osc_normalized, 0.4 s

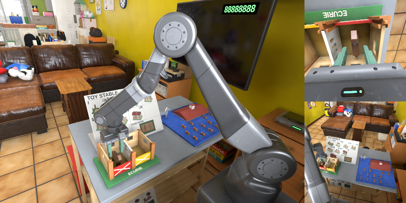R 502 295 843, -1 0 -100, -2 100 0, 42. Base. Camera -46 508 1383, 73 -53 -44, -57 -82 6

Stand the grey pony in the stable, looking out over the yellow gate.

[-0.021, -0.196, 0.401, 0.015, 0.002, 0.108, 0.23, 0.000, 0.000, 0.000]
